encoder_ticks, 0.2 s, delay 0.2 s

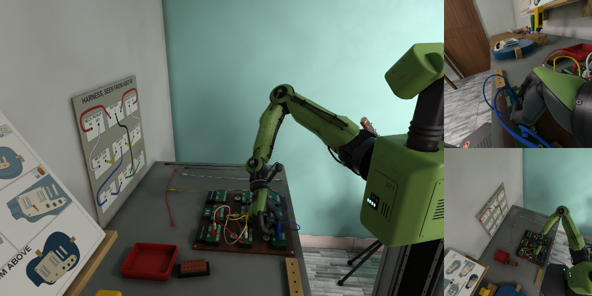R joints -38 115 129 23 119, 325 -160 838, -42 54 -73, 79 61 -1, 11, tips 17 28 108, 17 66 108, 6 43 74, -10 41 65. Torso joints 534. Base. Camera 635 501 1412, -19 -90 -38, -98 22 -2
1612,3357,3512,2306,3399,11,17,28,108,17,66,108,6,43,74,-10,41,65,534,0,0,2048

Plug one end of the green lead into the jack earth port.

1664,3372,3438,2423,3458,10,17,29,107,18,65,108,7,43,74,-10,41,65,534,0,0,2048
